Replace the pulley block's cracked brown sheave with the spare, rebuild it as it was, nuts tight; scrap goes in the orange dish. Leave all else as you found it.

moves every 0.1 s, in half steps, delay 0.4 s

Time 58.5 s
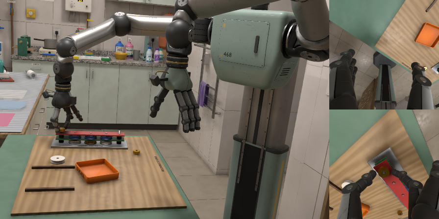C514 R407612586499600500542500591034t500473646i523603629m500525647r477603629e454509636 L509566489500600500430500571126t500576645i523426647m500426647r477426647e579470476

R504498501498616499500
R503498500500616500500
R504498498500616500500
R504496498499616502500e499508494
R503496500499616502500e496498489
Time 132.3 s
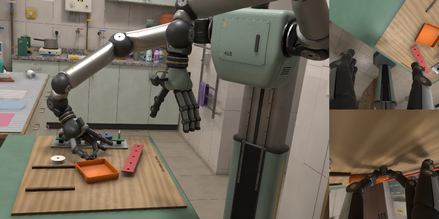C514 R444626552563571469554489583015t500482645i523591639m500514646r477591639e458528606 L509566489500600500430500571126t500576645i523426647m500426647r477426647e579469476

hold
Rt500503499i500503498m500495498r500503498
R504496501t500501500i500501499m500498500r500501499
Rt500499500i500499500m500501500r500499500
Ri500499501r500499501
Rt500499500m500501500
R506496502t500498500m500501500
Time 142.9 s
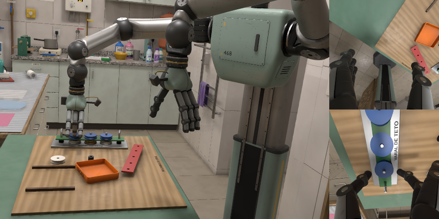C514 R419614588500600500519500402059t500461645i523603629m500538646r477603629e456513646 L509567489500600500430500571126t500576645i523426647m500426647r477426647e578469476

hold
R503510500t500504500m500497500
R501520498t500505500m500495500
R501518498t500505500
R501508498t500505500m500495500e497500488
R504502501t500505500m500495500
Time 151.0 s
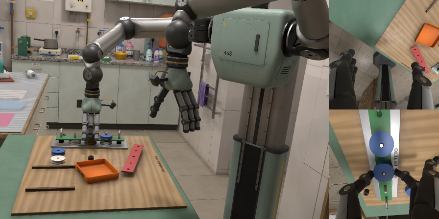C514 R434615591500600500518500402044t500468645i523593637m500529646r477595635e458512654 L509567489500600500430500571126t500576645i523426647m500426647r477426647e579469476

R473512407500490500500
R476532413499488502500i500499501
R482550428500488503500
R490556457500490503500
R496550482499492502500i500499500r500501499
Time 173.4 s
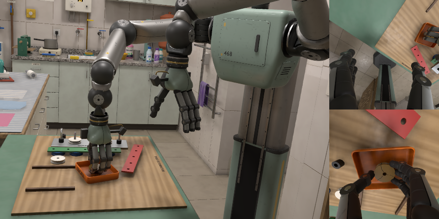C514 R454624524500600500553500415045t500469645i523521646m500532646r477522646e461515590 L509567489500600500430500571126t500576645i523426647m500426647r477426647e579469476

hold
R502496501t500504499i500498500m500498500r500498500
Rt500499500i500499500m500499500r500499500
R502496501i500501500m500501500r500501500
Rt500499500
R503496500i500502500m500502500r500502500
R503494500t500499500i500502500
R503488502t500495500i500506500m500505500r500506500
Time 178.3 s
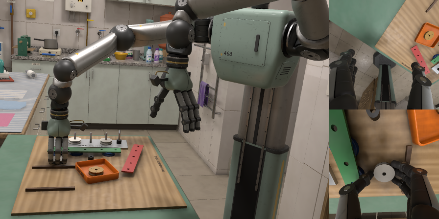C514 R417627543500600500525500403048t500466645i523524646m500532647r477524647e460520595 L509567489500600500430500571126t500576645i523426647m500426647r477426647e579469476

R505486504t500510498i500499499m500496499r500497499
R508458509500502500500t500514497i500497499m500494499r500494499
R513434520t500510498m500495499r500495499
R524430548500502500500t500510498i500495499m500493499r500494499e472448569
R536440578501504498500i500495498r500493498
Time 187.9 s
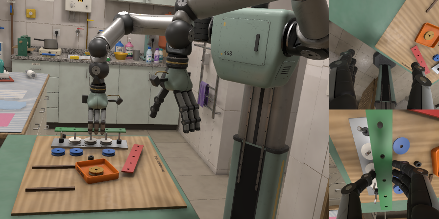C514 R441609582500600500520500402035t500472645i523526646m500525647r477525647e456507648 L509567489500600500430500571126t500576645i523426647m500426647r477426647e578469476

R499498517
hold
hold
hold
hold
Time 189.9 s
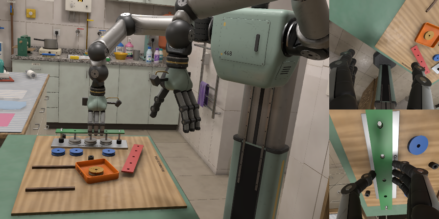C514 R439614592500600500519500402035t500472645i523526646m500525647r477525647e458508655 L509567489500600500430500571126t500576645i523426647m500426647r477426647e579469476

R503508500
R503508500
R503508500
R503508500
R503508500
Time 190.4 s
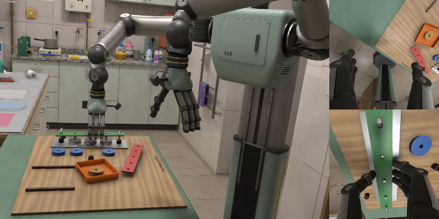C514 R439617592500600500519500402035t500472645i523526646m500525647r477525647e458509654 L509567489500600500430500571126t500576645i523426647m500426647r477426647e579469476

R503508500
R502506501
R502502501
hold
hold
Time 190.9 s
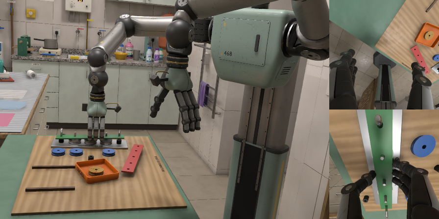C514 R439620592500600500519500402035t500472645i523526646m500525647r477525647e458510653 L509567489500600500430500571126t500576645i523426647m500426647r477426647e579469476

hold
Rt500508499i500499500m500496500r500498500
Rt500496503i500512503m500509503r500514504
R503500500t500474505i500541502m500526504r500541502
R503500500t500457502i500566488m500542501r500567488
Rt500459499i500557485m500536498r500557485
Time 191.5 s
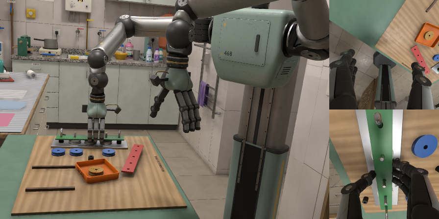C514 R439621592500600500520500402035t500472645i523526646m500525647r477525647e458510653 L509567489500600500430500571126t500576645i523426647m500426647r477426647e579469476

Rt500472496i500535485m500524496
Rt500485495i500516490m500513496r500513492
Rt500491497i500508494m500507498r500511491
Ri500506495
R503492500t500500499i500506496m500497500
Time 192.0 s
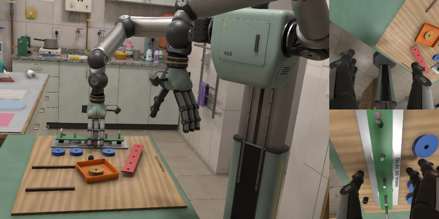C514 R439621592500600500519500402111t500435649i523588639m500565649r477588640e458511653 L509567489500600500430500571126t500576645i523426647m500426647r477426647e579469476

R503484500t500507499m500492500
R503476500t500510500m500489500
R504470501t500510499m500489499
R505468494501492498500t500509499m500490499
R505468484501480498500t500508500m500490500
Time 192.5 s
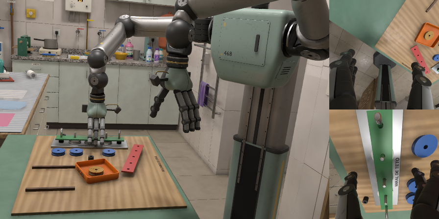C514 R439620592500600500519500402126t500426646i523602630m500572647r477602630e458510653 L509567489500600500430500571126t500576645i523426647m500426647r477426647e579469476

R506472466500466500500t500507500m500489500
R509480449500454500500t500506500m500489500
R509486439500450500500t500507499m500488500e481490440
R509492432500448500500t500508499m500488500e483488429
R509494432500448500500t500508499m500488500
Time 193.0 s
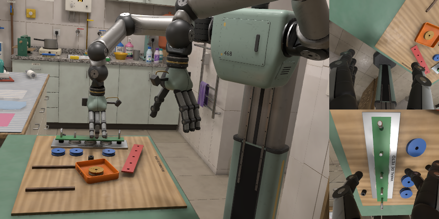C514 R439613589500600500529500404098t500439645i523603629m500555647r477602629e458508654 L509566489500600500430500571126t500576645i523426647m500426647r477426647e579469476

R511496433500448500500t500509500m500488500
R511500433499446502500t500509500m500488500
R509502432499448502500t500509500m500488500
R509508436500448500500t500509500m500495500
R508518443500448500500t500509500m500495500
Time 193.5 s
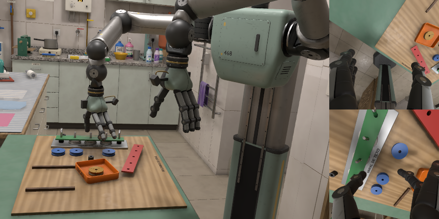C514 R441611572501600500570500429071t500449645i523603629m500538647r477602629e454506639 L509567489500600500430500571126t500576645i523426647m500426647r477426647e579469476

R506526456500448503500t500511500m500497500
R505532471499448502500t500512500e502506451
R504530485500452500500t500512500
R504524495500460500500t500502500m500495499r500500501
R503516500500474500500t500504499i500498502m500490498r500496503
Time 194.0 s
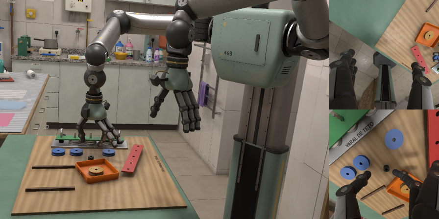C514 R443614555501600500596499471048t500461645i523603629m500526647r477602629e453506622 L509567489500600500430500571126t500576645i523426647m500426647r477426647e578469476

Rt500502500i500500499m500501500r500500501
R503498500499498502500m500501500
Rt500503500m500505501r500503497
Ri500504496r500504497
R504506501t500503500i500503497m500497501
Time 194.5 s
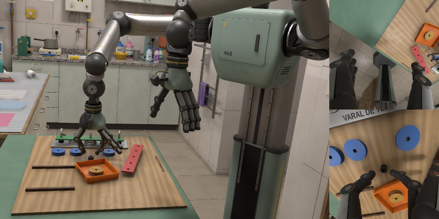C514 R444621552501600500600499506031t500471645i523602630m500519646r477600631e454508614 L509567489500600500430500571126t500576645i523426647m500426647r477426647e579469476

R504520501t500505500
R504524501i500503497m500495500
R503516500t500505500m500494500
Rt500505500m500494500
R502500501t500505500m500495500
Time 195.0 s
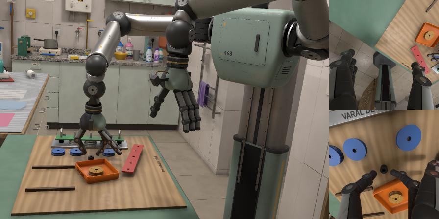C514 R444622552500600500600500507030t500474645i523599632m500522647r477602630e454508614 L509567489500600500430500571126t500576645i523426647m500426647r477426647e579469476

R503498502t500505500m500494500
Rt500502500m500497500
Rt500503499i500503497m500493497r500498501
Rt500507497i500501500m500487494r500494505
R503496500t500510496i500497502m500483492r500494505
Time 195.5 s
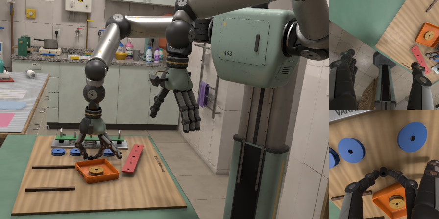C514 R444626551500600500600500507016t500481645i523599633m500515647r477603629e454510613 L509567489500600500430500571126t500576645i523426647m500426647r477426647e578469476

R503492500i500495504m500485493r500494505
R505474504500510500500t500511496i500494505m500484493r500494505
R508446509500528500500i500493505r500493505
R516430525500546500500r500493504
R527430553500562500500r500493504
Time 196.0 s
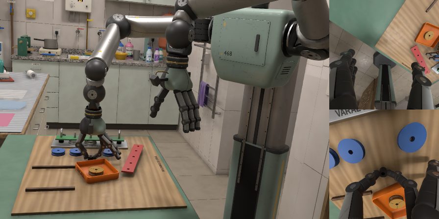C514 R444626552500600500600500507013t500481645i523597634m500513646r477598633e454510613 L509567489500600500430500571126t500576645i523426647m500426647r477426647e578469476

R536444578500572500500i500496503r500493504e499482587
R542464593500574500500i500495503r500493504e504488594
R547480599501574498500
R546488598501574498500i500499500r500494503
R544492594501574498500i500499500r500494503
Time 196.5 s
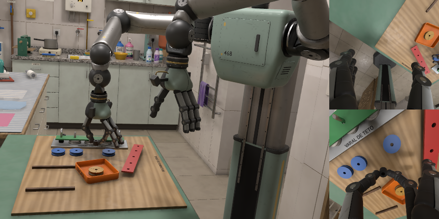C514 R448611560500600500595500468013t500482645i523589640m500513646r477588639e453505624 L509567489500600500430500571126t500576645i523426647m500426647r477426647e579469476

R543494588500574500500i500498501
R535500572500566500500i500496502
R525508552501556498500
R517510531501538498500
R508504509500516500500i500498501
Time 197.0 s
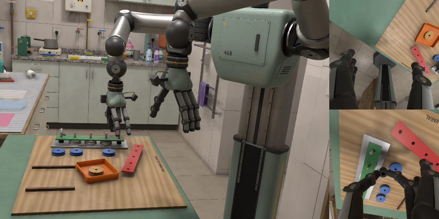C514 R458606586500600500552500415013t500482645i523585642m500513646r477580644e457505652 L509567489500600500430500571126t500576645i523426647m500426647r477426647e578469476

R504500501
hold
hold
R503498500
R500500497
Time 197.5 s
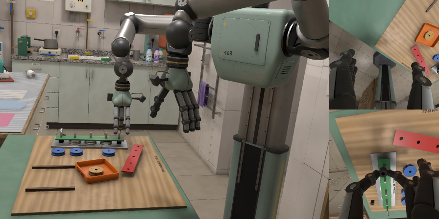C514 R463608596500600500519500402013t500482645i523581644m500513646r477578645e462507664 L509567489500600500430500571126t500576645i523426647m500426647r477426647e578469476

R498502496
R497504498
R500506500
R502506501
R502506501
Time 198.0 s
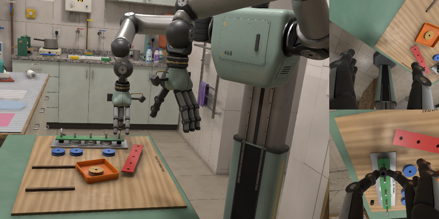C514 R462608596500600500519500402013t500482645i523580644m500513646r477578645e462507664 L509567489500600500430500571126t500576645i523426647m500426647r477426647e578469476

R503508500
R503510500
R500510500
R500508500
R500508500
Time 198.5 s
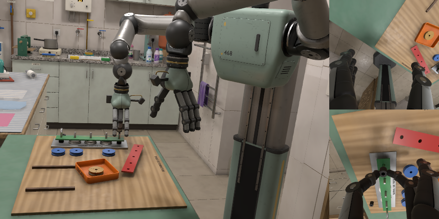C514 R462610596500600500519500402013t500482645i523580644m500513646r477578645e461508663 L509567489500600500430500571126t500576645i523426647m500426647r477426647e578469476

R500510500
R501510498
R501510498
R500510500
R500508500
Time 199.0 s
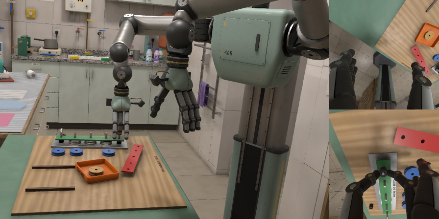C514 R462613596500600500519500402013t500482645i523580644m500513646r477578645e461509662 L509567489500600500430500571126t500576645i523426647m500426647r477426647e578469476

R500508500
R500510500e496500489
R500510500e495498486
R500506500
hold
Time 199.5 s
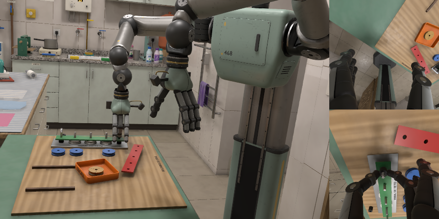C514 R462616596500600500519500402013t500482645i523580644m500513646r477578645e461510661 L509567489500600500430500571126t500576645i523426647m500426647r477426647e578469476

R503498500i500499500m500485494
hold
hold
Ri500498501
hold
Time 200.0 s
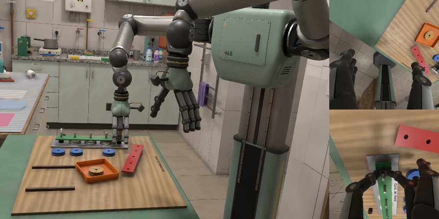C514 R462618596500600500519500402013t500482644i523580644m500513646r477578645e460509660 L509566489500600500430500571126t500576645i523426647m500426647r477426647e578469476

hold
R500498500t500508497m500489496
R500496500t500502499i500501500m500497499
Rt500499500m500501500
hold
Rt500499500
R503494500t500499500m500500499
R503480500t500496500m500503500
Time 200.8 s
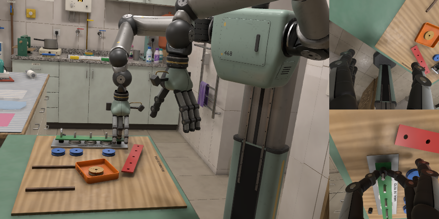C514 R462618596500600500519500402014t500481645i523578645m500514647r477578645e460509661 L509567489500600500430500571126t500576645i523426647m500426647r477426647e578469476

R502466501500502500500t500492500i500509495m500510500r500509495
R485450503500514500500t500492500i500512493r500514492
R465444506500526500500t500496500i500513492m500507500r500514492
R433458512500538500500t500499500i500513491r500513492
R404476517500546500500t500501500i500512491r500510493
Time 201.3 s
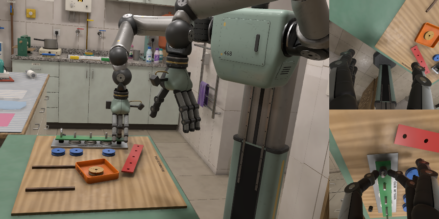C514 R462615596500600500519500402020t500478645i523579645m500516646r477578645e461509661 L509567489500600500430500571126t500576645i523426647m500426647r477426647e578469476

R391490520500550500500i500510492r500509494
R389496521502550501500i500507495r500507494
R390496519502550501500t500501500
R393498519502548501500e482492458
R393506519500548503500
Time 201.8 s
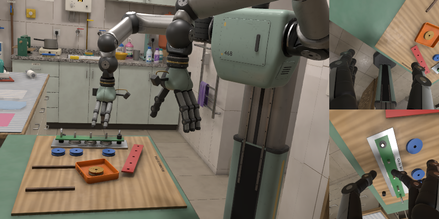C514 R444605599500600499487499401033t500473645i523597633m500524647r477596634e462506665 L509566489500600500430500571126t500576645i523426647m500426647r477426647e578469476

R395516518500550503500
R419544516500550503500
R443564512500548503500
R471564508500542503500
R493548502500532503500
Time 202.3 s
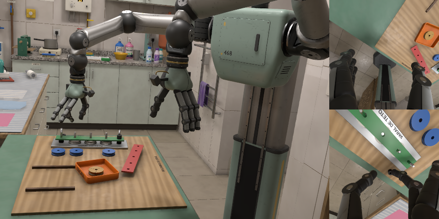C514 R414606603501600500444500417032t500474645i523602629m500524647r477602629e459505657 L509567489500600500430500571126t500576645i523426647m500426647r477426647e579469476

R502524501500518503500
hold
hold
hold
R504512498t500501500m500498500
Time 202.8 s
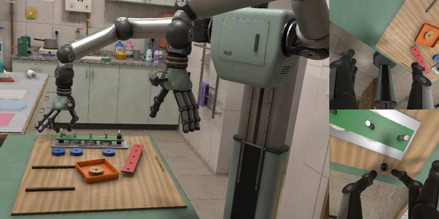C514 R403621605501600500417501444032t500474645i523602629m500524647r477602629e456513646 L509567489500600500430500571126t500576645i523426647m500426647r477426647e579469476

R505524496t500505500m500495500
R505522496
R503510500m500495500
Rt500505500m500495500
Rm500495500
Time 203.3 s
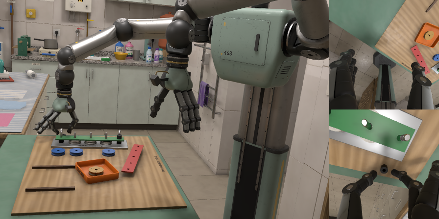C514 R403624605500600500417500445031t500475645i523602629m500524647r477602629e456514645 L509567489500600500430500571126t500576645i523426647m500426647r477426647e579469476

Rt500504500m500495500
Rt500505500m500495500
Rt500502499m500495498r500500501
Rt500506498i500496503m500489496r500498502
R503494500t500510496i500494505m500484493r500494505
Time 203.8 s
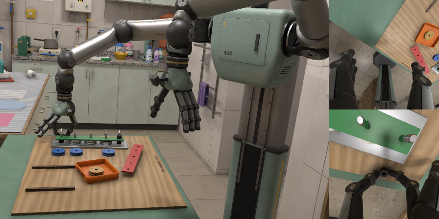C514 R403626605500600500417500445018t500481645i523602629m500517647r477602629e456516644 L509567489500600500430500571126t500576645i523426647m500426647r477426647e579469476

R504486498500496500500i500494505r500494505
R505464496500476500500t500511496i500494505m500484493r500494505
R506440495500452500500i500494505r500494505
R507422480500428500500i500493505r500493505e496458499
R509416462500410500500i500493505r500493505e494452485
R512434439501402498500r500493504e490462457
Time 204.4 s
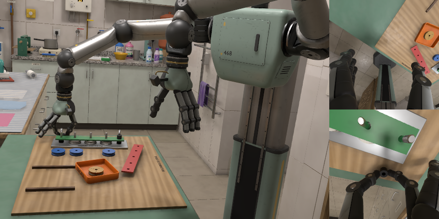C514 R403625605500600500417500444015t500482645i523598633m500515646r477598633e456515644 L509567489500600500430500571126t500576645i523426647m500426647r477426647e579469476

R513462427501404498500i500496503r500493504
R511486430500420500500r500493504
R509500446500438500500i500499500r500493504
R506506472500464500500i500501499r500494503
R505510494
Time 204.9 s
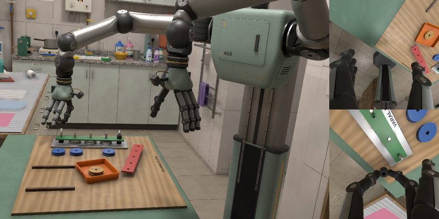C514 R404607597500600500472500404014t500482645i523589640m500515646r477589639e455505644 L509566489500600500430500571126t500576645i523426647m500426647r477426647e579469476

hold
Rr500498501
hold
hold
hold
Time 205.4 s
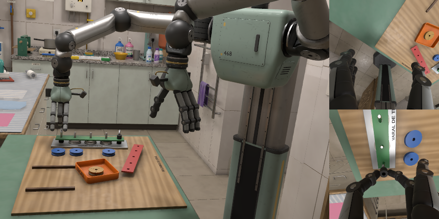C514 R406607585500600500519500402014t500482645i523584643m500515646r477580644e453504635 L509567489500600500430500571126t500576645i523426647m500426647r477426647e579469476

hold
R503502502
R506504502
R504506501
R500504500
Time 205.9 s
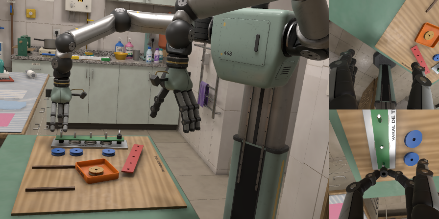C514 R406608585500600500519500402014t500482645i523584643m500515646r477578645e453504635 L509567489500600500430500571126t500576645i523426647m500426647r477426647e579469476

R500504500
R503506500
R503508500t500509497m500487495
R503508500t500506498m500492497r500499500
R503508500t500505499i500506496m500493498r500502499
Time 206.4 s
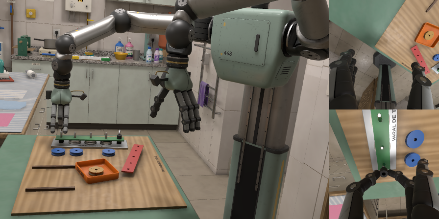C514 R406609585501600500519500402014t500482645i523584643m500515646r477578645e453505634 L509567489500600500430500571126t500576645i523426647m500426647r477426647e579469476

R504508501502500501500i500507496r500504498
R504508501i500507495r500505498
R503508500t500505498i500506496r500504498
R503508500
R504508501i500499500r500502499
